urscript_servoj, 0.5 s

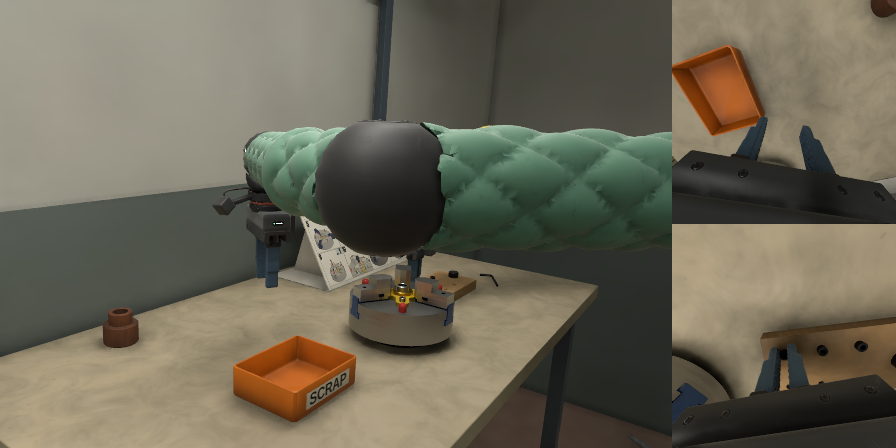R joints 77 37 -86 98 -102 87 -125, 800 -116 40, 1 0 -100, 10 -99 0, 11. L joints 91 52 -93 92 90 -87 101, 850 350 152, 0 0 -100, 87 -50 0, 46. Torso joints 688. Base. Camera 208 1048 451, 57 -80 -21, -81 -59 5
servoj([1.3419, 0.6399, -1.5064, 1.7076, -1.7768, 1.5147, -2.1785]) # right
rq_move(229) # right
servoj([1.5853, 0.9032, -1.6258, 1.6094, 1.5735, -1.5200, 1.7542]) # left
rq_move(149) # left
set_torso([0.688])
set_base([0.000, 0.000, 0.0000])

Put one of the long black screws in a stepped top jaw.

servoj([1.3761, 0.6455, -1.4858, 1.7231, -1.7438, 1.5529, -2.1736]) # right
rq_move(255) # right
set_base([0.000, 0.000, -0.0002])
